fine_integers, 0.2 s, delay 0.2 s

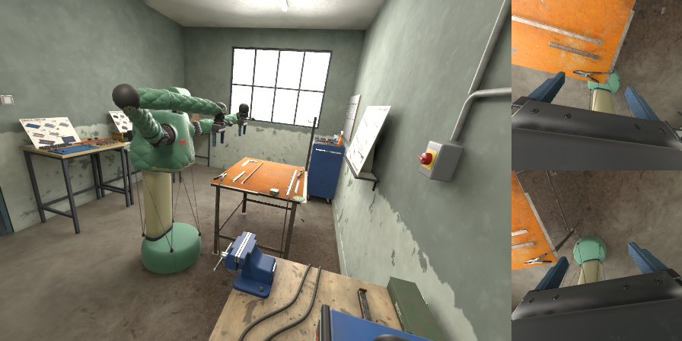R 539 -240 446, 0 0 -100, 0 -100 0, 110. L 541 242 446, 0 0 -100, 0 -100 0, 110. Base. Camera 1091 -1498 736, -21 92 -32, 96 25 9
53859,-23962,44589,31413,-16,58,11000,54102,24173,44610,-31404,50,60,11000,0,0,0

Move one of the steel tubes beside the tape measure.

53896,-24423,44478,31449,-15,52,11000,54143,23710,44678,-31353,52,75,11000,-257,1767,5
